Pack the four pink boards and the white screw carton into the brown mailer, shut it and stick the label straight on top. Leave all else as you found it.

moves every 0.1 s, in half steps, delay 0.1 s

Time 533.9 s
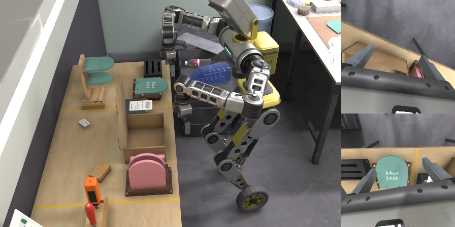C540 R490780672500600500526500403110e493736743 L506787571500600500526500403110e573742545

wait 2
R504500499497502497500
R512500495494508492500
R519500493490512489500e503502511
R526500488488516484500e504502516
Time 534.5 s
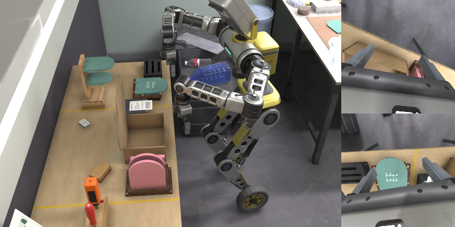C540 R492780671505600496521495402110e494737745 L506787571500600500526500403110e573742545

R533496486483522479500e506504518
R540492484481528472500e508504525
R547486479478534465500e509506527
R550478476477540461500e511508530
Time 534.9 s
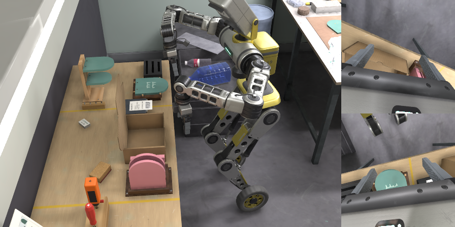C540 R500779668522595480498479402110e495738750 L506787571500600500526500403110e573742545

R553468473477544455500e513510537
R553456473477548446500e516508540
R549442472477554438500e520508543
R543428470479558430500e522510543
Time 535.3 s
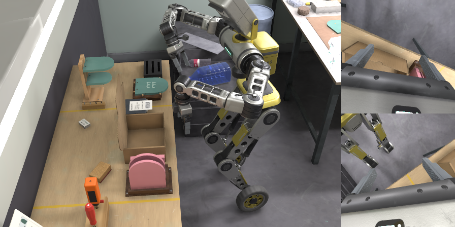C540 R510771663541580457460473412110e497739756 L506787571500600500526500403110e573742545

R534416472482560421500e525512546
R519406476484562413500e527514545
R501398480486564405500e532514550
R482392489486562397500e535512547
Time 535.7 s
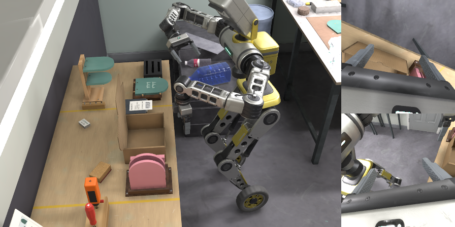C540 R516750656551538423415510449110e504742768 L506787571500600500526500403110e573742545

R461394498486560389500e539512548
R439400511486558382500
R419410524486556376500
R401426538482552375500
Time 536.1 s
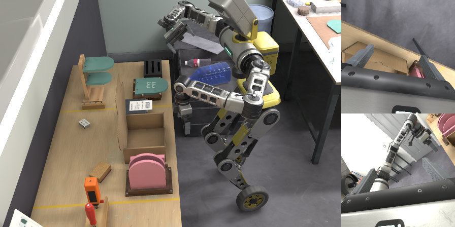C540 R504728658524494403438576480110e513745779 L506787571500600500526500403110e573742545

R387446552479552376500
R378468569476552380500
R375490587472554387500
R378512602472556395500
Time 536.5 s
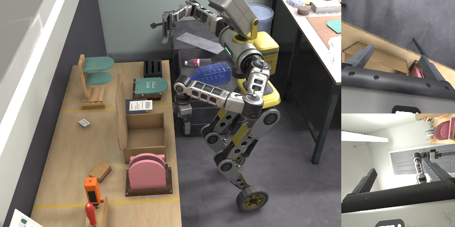C540 R478721673471479407512596474110e525747787 L506787571500600500526500403110e573742545

R389534613476558403500
R408550620480558412500
R431564625486556422500
R457572623492552428500
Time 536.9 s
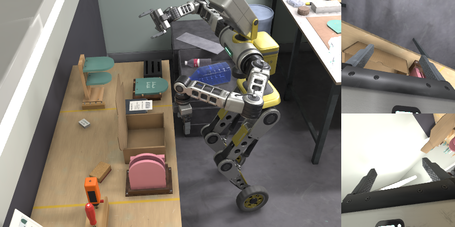C540 R458731698428501431552567446110e537748794 L506787571500600500526500403110e573742545

R481576617497546433500
R505576607501540436500e550498513 Le499500502
R524574597503534441500e549492511 Le499500502
R539570585505528443500e545494508
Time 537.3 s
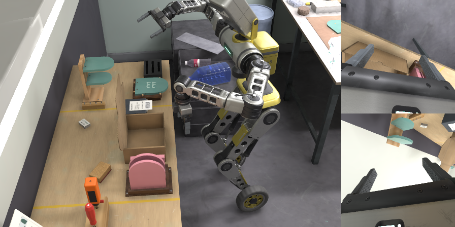C540 R458747721419538455558539429110e548748797 L506787571500600500526500403110e572742545

R553562572504522445500e542494505
R562552562505516450500
R567544551504512453500
R568536541503510457500
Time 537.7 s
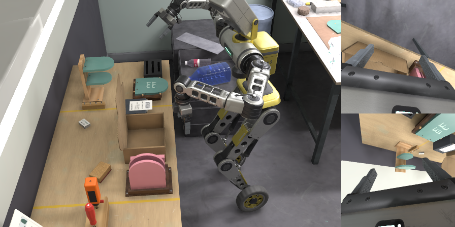C540 R471759735434568466560519422110e557747798 L506787571500600500526500403110e573743545

R565530534504508462500
R563524527505504466500
R556516521504502470500
R547512517502502476500e517488498
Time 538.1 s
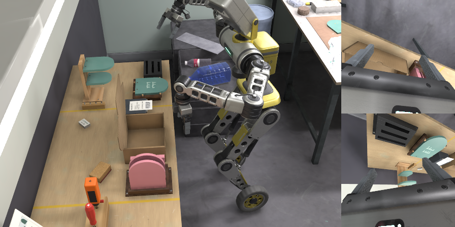C540 R484764742453583471560506420110e563746798 L506787571500600500526500403110e573742545

R538508512501502482500
R531506508502500486500
R519502505501500490500
hold
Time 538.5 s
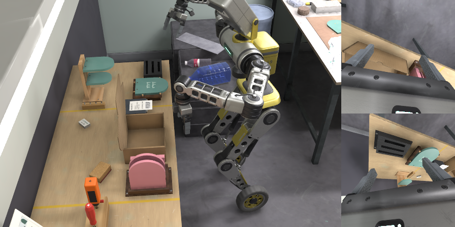C540 R491765744462588472559500419110e565745798 L506787571500600500526500403110e573742545

R502500501
hold
hold
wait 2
L499500504502498501500
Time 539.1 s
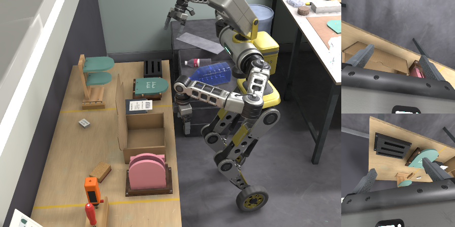C540 R491765744462588472559500419110e566745798 L506787571500600500526500403110e573742545

L499500512506498502500
L498500522510496501500
L496500530514492502500
L496500538520490501500
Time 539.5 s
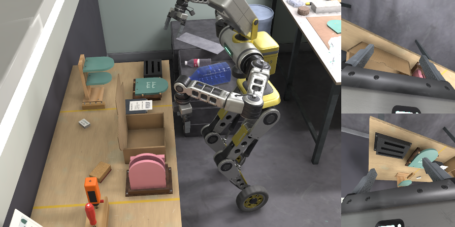C540 R491765744462588472559500419110e566745798 L505787574499600505528505404110e572743545

L496498547525488500500e500500500
L494494554529484501500e504496499
L494488562533482501500e504498499
L496482569538480498500e500502500
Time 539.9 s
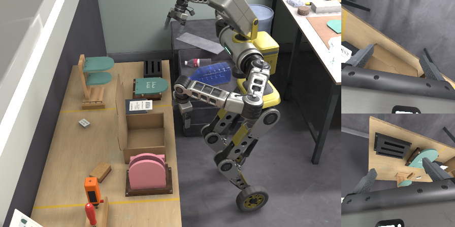C540 R491765744462588472559500419110e566745798 L504786585496597524538524410110e572743545

L494476575543476495500e500502500
L493468581546472492500
L492458583551470489500
L490448582554468483500
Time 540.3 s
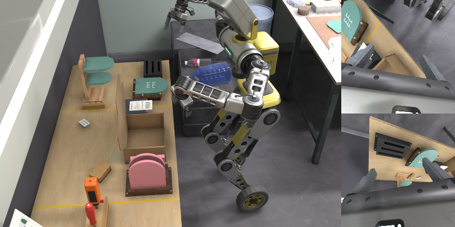C540 R491765744462588472559500419110e565745798 L502779604493582557557550435110e572744545

L489438578558466478500e500502500
L486428575561464473500e500498500
L482418568563462467500e500502500
L478410558567462460500e502506499
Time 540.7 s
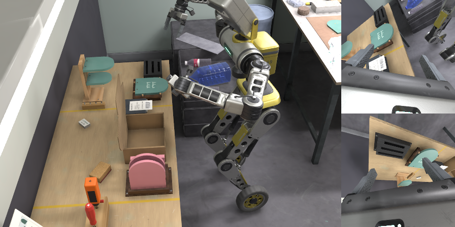C540 R491765744462588472559500419110e566745798 L499764620487552584580556478110e572744545

L473404547568462454500e502508499
L468400533570462446500e502510499
L462402517574464441500e500508500
L454406500575466435500e500506500
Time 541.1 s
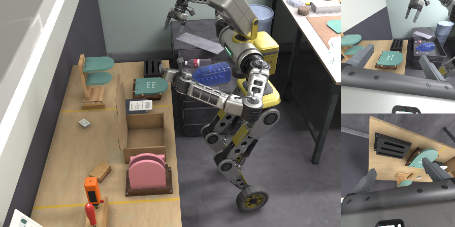C540 R491765744462588472559500419110e566745798 L492743627473511596595519525110e572746545

L446416486577468428500e500506500
L441428472578472424500e500508500
L438444461579474420500e504506499
L436464452580476416500e502510499
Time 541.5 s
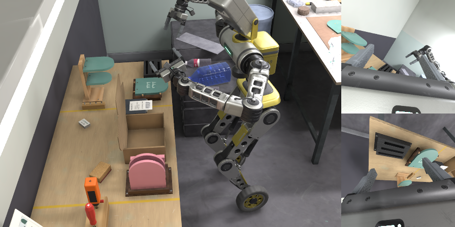C540 R491765744462588472559500419110e566744798 L482728623453483586583457537110e573747545

L435484448582480412500e500510500
L436504446582480410500e499504502
L435524448581480406500
L442542455577478405500
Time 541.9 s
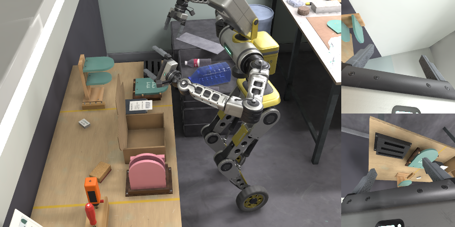C540 R491765744462588472559500419110e566745798 L466728610423480560521402494110e573747545

L454554465568476407500
L471564476559476410500
L488564484552476415500
L504568493545474417500
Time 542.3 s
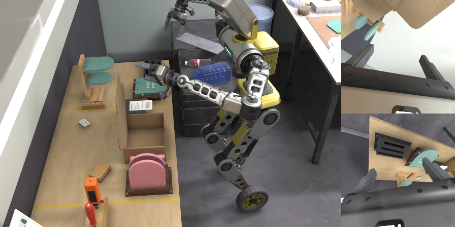C540 R491765744462588472559500419110e566745798 L459740605410513542465422449110e571744546

L517564498538474421500
L531556502532474426500
L543546503527474431500e490472508
L553540504520472435500e489468510
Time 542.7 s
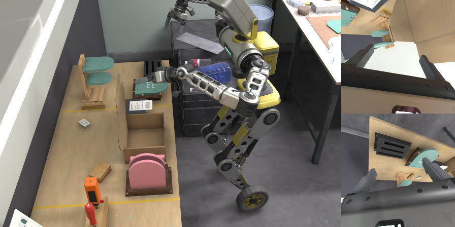C540 R491765744462588472559500419110e566745798 L464751605419547535445460426110e568741547

L560532501515472438500e491466510
L566526501510474440500e491468510
L570520500504474445500e494472509
L573514499501474449500e493470511
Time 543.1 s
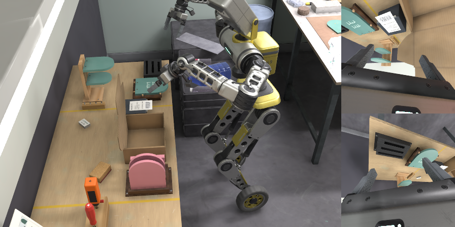C540 R491765744462588472559500419110e566745798 L480758606444579525453495412110e566733549

L573508497498474452500
L572504494497476456500
L569500491494478459500
L565496490491480463500
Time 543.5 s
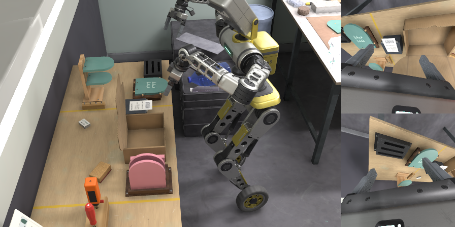C540 R491765744462588472559500419110e566744798 L495759605469594516471506405110e565727551

L560492491490482468500
L556490492491486473500
L550490491492488475500
L542488491491488479500
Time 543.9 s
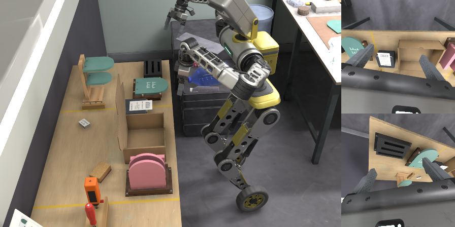C540 R491765744462588472559500419110e566744798 L507757603488599507483505402110e565724553

L536490491490490483500
L531490494493492488500
L522494496494494490500
L514496495496496493500
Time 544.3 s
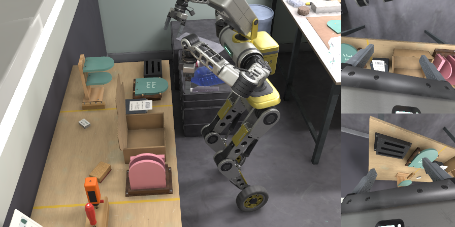C540 R491765744462588472559500419110e566744798 L514755601497600501490501401110e565722553

L507498498
hold
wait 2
B500500501
B500500505
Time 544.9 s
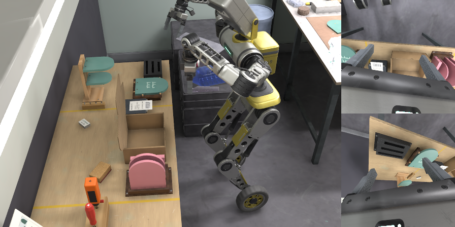C540 R491765744462588472559500419110e566744798 L515755601500600500491500400110e565721554

B500500511
B500500519
B500500527
R498500499 B500500534
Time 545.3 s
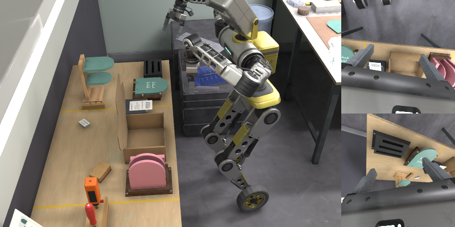C540 R488765740463588470563500422110e559744797 L518755598500600500495500400110e572721552

B500500541
L502500499 B500500547
R501500498 B500500553
B500500558
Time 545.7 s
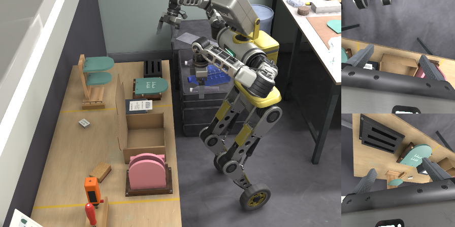C540 R480765726468588466572500431110e542744791 L529755589500600500508500400110e589721551

B500500564
B500500569
B500500573
B500500576
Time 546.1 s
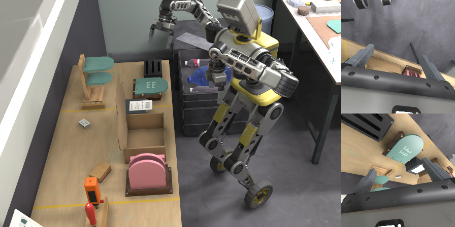C540 R473765706474588461583500444110e525744783 L544755580500600500525500403110e607721552

B500500579
R501500498500498500500 B500500581
B500500583
B500500584
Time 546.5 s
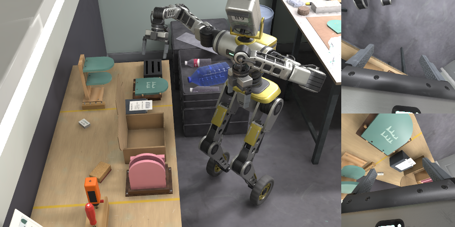C540 R469765674486588455595500469110e495744758 L570755571500600500549500413110e642721562

B500500585
B500500585
B500500583
B500500581
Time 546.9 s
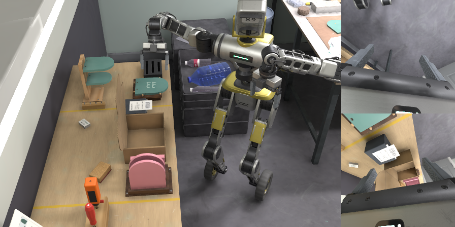C540 R473765643497588453600500494110e477744732 L597755569500600500570500428110e668721579

B500500579
B500500577
B500500573
B500500569
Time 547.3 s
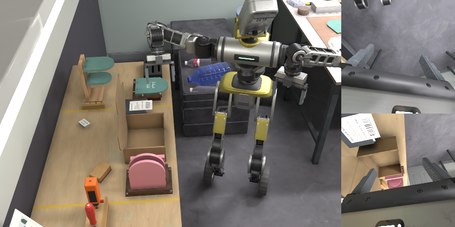C540 R482765619507588454599500514110e469744711 L618755573500600500583500444110e684721594

R498500501 B500500564
B500500559
B500500553
B500500547
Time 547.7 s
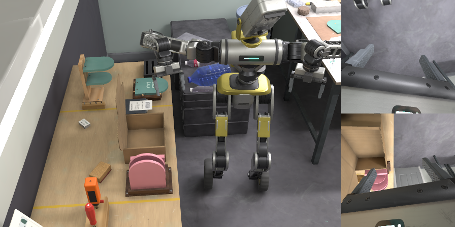C540 R496765597517588456594500535110e463744682 L639755581500600500593500464110e700721618

B500500540
B500500533
B500500527
L498500499 B500500520
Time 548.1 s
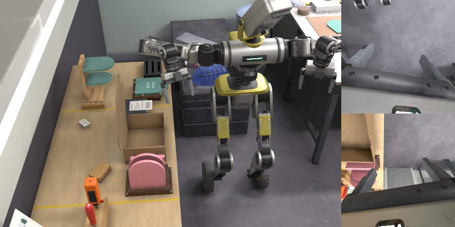C540 R505765587522588459589500546110e463744668 L650755587500600500597500475110e705721630

R499500502500502500500 B500500512
R498500501 L499500498 B501500505
B509500501
B524500500
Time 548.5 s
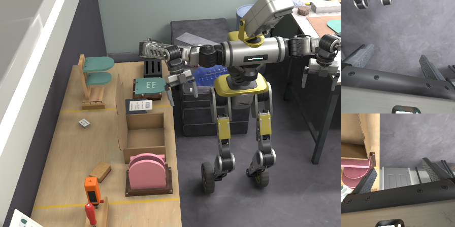C540 R507765584523588459588500548110e464744664 L652755589500600499597500478110e706721631

R501502496 B540500500
B549500500
L501500498 B551500500
B545500501
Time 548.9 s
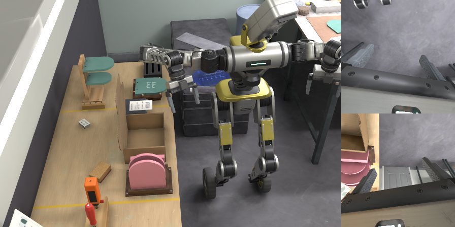C540 R510765567523588459588500548110e466744646 L654755571500600500597500478110e708721612

B532500501
B515500500
L498498506500500500500 B503500497
B500500491
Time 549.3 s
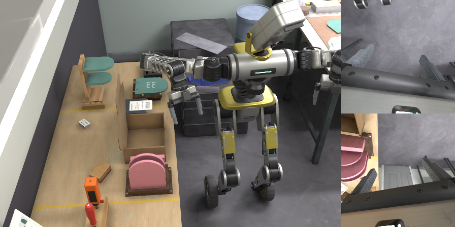C540 R511765555523589459588500548110e467744637 L656755559500600500597500478110e709721603

L500500500 B504500483
B508500475
B510500468
R499500502 L498500499 B512500460
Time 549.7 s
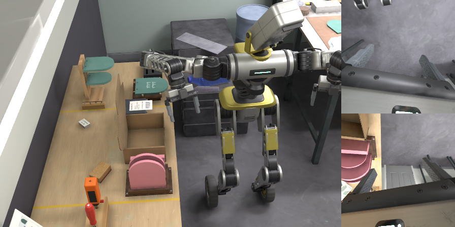C540 R506765558520588458590500543110e467744643 L651755554500600500596500472110e707721592

B514499453
R498500499 B516499447
B518499442
B520499436
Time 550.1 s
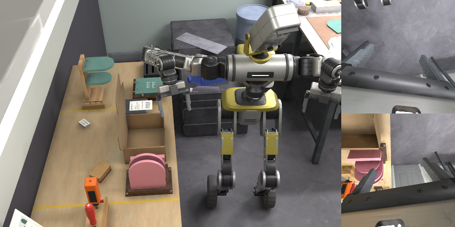C540 R495765566514588455596500529110e469744656 L637755541500600500591500458110e697721569

B521499431
L498500499 B522499427
R499500502 B523498424
B524498421
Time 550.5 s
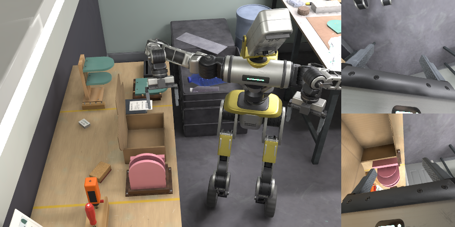C540 R483765577506588453599500511110e473744669 L618755527500600500582500443110e684721546

B524498418
B525498416
L500500500 B525498416
B525498416
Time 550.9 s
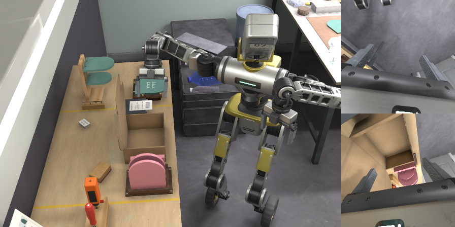C540 R468765599493588454599500484110e485744692 L585755513500600500563500422110e649721510

B525498417
B525498418
B524498420
B523498423
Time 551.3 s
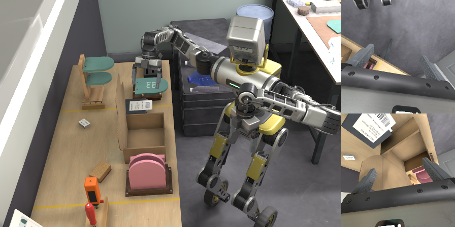C540 R461765621481588457592500460110e500744707 L552755508500600500542500409110e615721490

B522499427
B520499431
B519499436
B517499442
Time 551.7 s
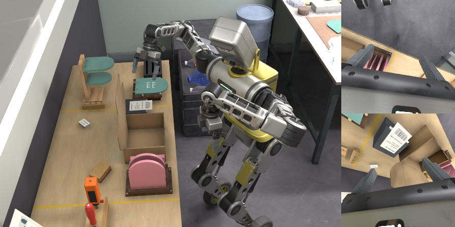C540 R459765638474588461582500443110e512744714 L527755511500600500524500403110e590721482

B516499448
R501500498 B514499454
B512500460
L502500499 B510500467
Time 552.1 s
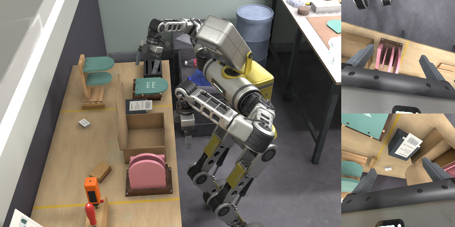C540 R460765655467588467571500429110e526744720 L505755517500600500506500400110e559721478

B507500475
B505500483
R499500498 B503500490
R499500498
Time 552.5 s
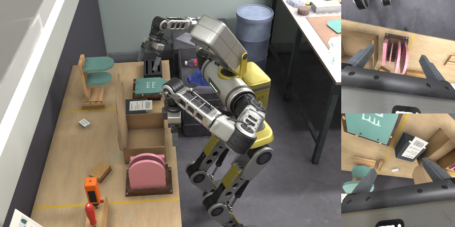C540 R461765661465588469566500425110e531744721 L497755520500600500499500400110e550721477

hold
hold
hold
hold
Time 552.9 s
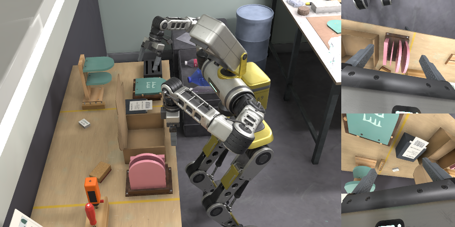C540 R461765661465588469566500425110e531744721 L496755520500600500499500400110e550721477

L483510495500498500460
L463522492500498500460
L437538487500496500460
L417550484500496500460
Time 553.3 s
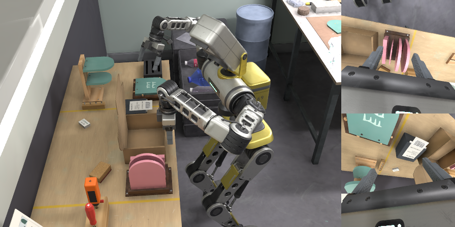C540 R461765661465588469566500425110e531744721 L489759519500600500501500400059e546723478

L408556481500496500468
L410554482500494500500e448514523
L429542485
L451528489499498502500
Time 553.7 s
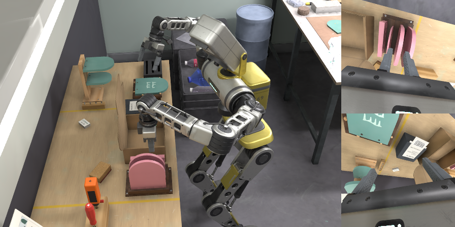C540 R461765661465588469566500425110e531744721 L471770515501600500504500400027e534726483

L475516493
hold
hold
hold
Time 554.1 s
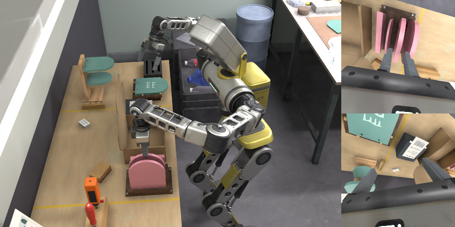C540 R461765661465588469566500425110e531744721 L468772514500600500505500400027e532727484

L500510500
L500524500
L500538500
L500544500
